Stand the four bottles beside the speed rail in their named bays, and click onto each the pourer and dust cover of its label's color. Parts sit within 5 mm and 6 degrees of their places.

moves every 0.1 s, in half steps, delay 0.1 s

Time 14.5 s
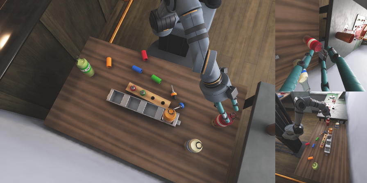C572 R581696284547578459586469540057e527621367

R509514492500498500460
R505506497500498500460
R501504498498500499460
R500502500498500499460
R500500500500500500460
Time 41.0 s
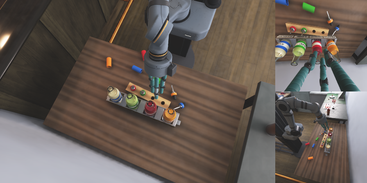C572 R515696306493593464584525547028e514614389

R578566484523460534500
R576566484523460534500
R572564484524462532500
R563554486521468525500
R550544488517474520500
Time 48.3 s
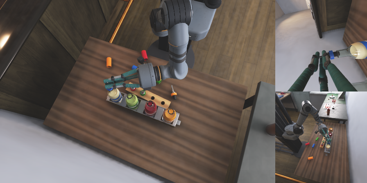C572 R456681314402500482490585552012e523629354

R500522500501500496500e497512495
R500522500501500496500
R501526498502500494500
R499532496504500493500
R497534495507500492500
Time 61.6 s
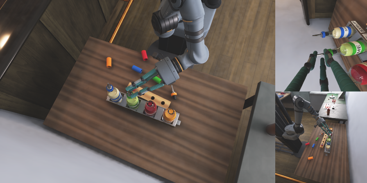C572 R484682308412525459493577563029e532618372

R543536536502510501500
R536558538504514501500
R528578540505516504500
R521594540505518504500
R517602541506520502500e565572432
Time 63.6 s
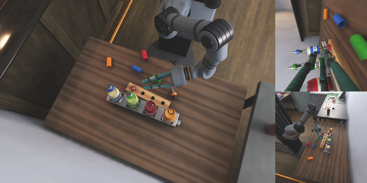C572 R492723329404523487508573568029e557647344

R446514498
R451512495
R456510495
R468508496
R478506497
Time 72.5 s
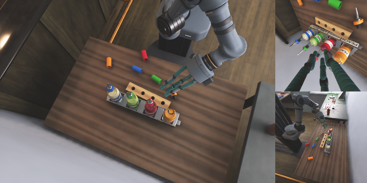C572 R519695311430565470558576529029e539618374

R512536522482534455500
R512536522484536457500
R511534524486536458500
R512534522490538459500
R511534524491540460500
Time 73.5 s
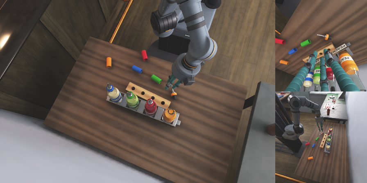C572 R526713324477597492588517456029e523616379

R512530522506544468500
R509526517504538474500
R508520515503530478500
R507514511503520484500
R502508507501512490500
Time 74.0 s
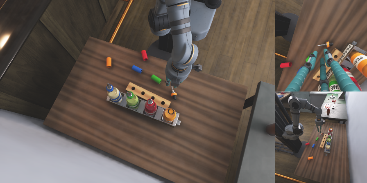C572 R528720328498600499571501430029e518617378

R501504502
hold
hold
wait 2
R506510502e495504494
R510522503
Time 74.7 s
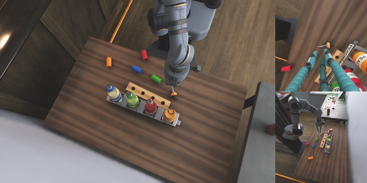C572 R528720328500600500570500429029e517617378

R513538506
R515548505
R512552502
R504552501501502498500
R499550502
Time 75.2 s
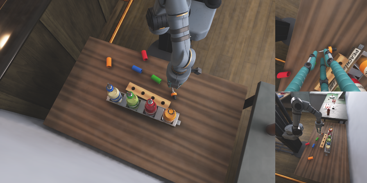C572 R531732329500600500570500429029e520620371

R500544500500500500500
R500532500
R501520498
R499510496
R499504491500500500491
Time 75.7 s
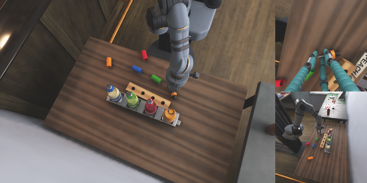C572 R531741329500600500570500428028e521623366

R499500491
R500500494500500500472
hold
hold
R500498500
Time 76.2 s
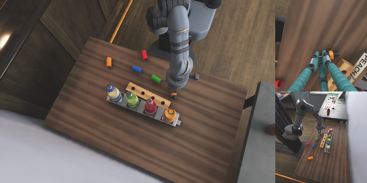C572 R531741328500600501569501428013e521623365

hold
hold
hold
R500494500
R500486500499498502500
R499474498498494506500
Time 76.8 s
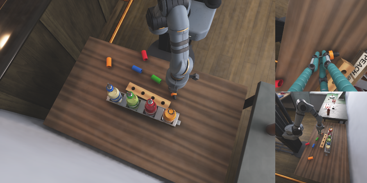C572 R531740328500600500570500428012e521622366

R498462493497488510500
R497450489497480518500
R495442484496472526500
R494438479494464532500
R492434477493458537500
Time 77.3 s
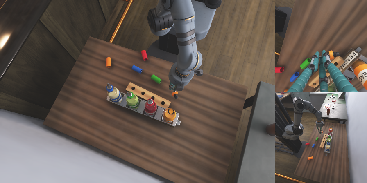C572 R530728325485599495581509442012e525618373

R492434477496456541500
R493432475499458544500
R494432473500458546500
R493432475502460547500
R495432475506462548500
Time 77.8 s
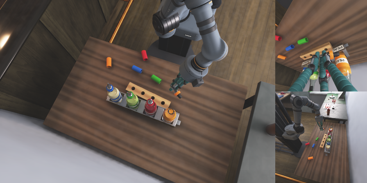C572 R528708318452585480587544479012e534617376

R495432475508462549500
R493432475512464550500
R493430475513468552500
R495430475515472553500
R495432475517472553500
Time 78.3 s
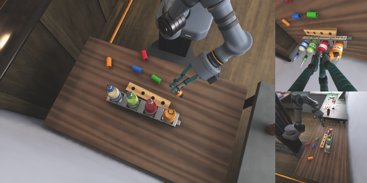C572 R526691312429564469565575507012e545618374

R494438471519476554500
R494446467519478554500
R495460456521482555500
R492470450523484555500
R492482443523488553500
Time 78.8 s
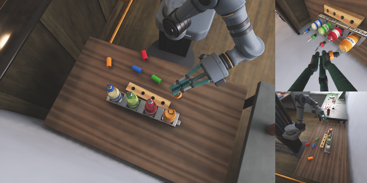C572 R525677303413532462520593532012e556622365

R493492441522490551500
R493496448518490543500
R496498457515492534500
R496498472509496524500
R498498480505496516500
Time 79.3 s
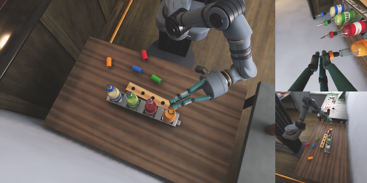C572 R523675290409503459481586548012e565632352

R499498491504498507500
hold
hold
hold
hold
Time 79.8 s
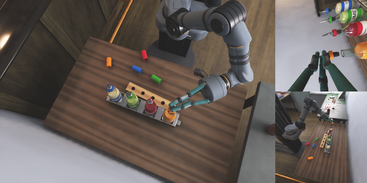C572 R523675288409500458477584550012e565632351

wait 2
R501506498
R501514498
R500520500502500501500
R500524500
R500524500
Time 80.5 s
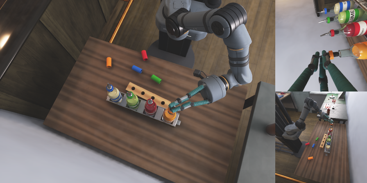C572 R523679288409500458476583550012e566634350

R500524500
R500524500501500498500
R500524500
R500524500501500496500
R498526499504500495500
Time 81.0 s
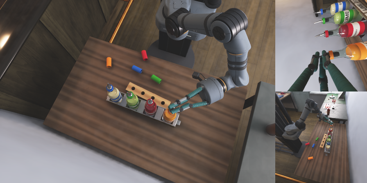C572 R523683288409499458476584549012e567638347

R499532498506500494500
R499534498
R499532498506500494500
hold
hold
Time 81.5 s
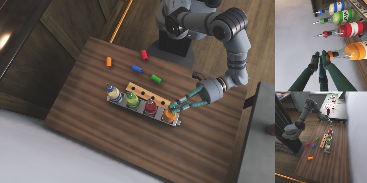C572 R523684288410500457477584549012e567638347

R497520495506502495500
R497510495505502497500
R499498496504500499500
R499488498502500501500
hold
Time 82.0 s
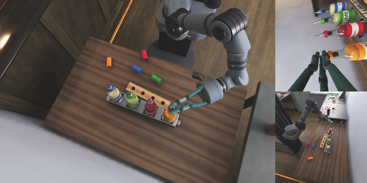C572 R523684288410501457477583551012e567637348

R499490502
R500496500
hold
hold
hold
R500504500
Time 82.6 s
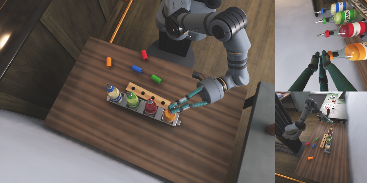C572 R523683288410501457477583551012e567636348

R500508500499500502516
hold
R502502501
hold
hold
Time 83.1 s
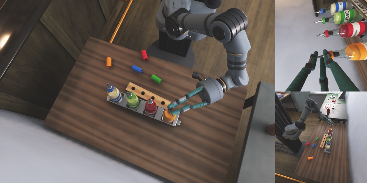C572 R523684288410500457476583550028e567637348

R506502502
R515502507
R531502516
R541502523499500498500
R542506534496502493500
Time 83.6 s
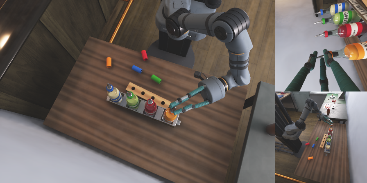C572 R527684290410500457476583550028e571637349

R534512546494502486500
R517520562493504475500
R497528572490506465518
R475536582486510456500
R460542588484512449500
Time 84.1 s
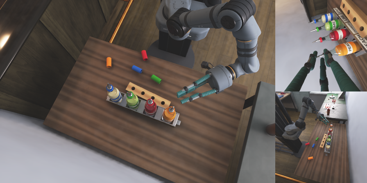C572 R532689305410516459496590544032e569629361

R453544592485516445500
R452544594485518445500
R452546594485522445500
R452546594487524446500
R452546594489526446500e371474571
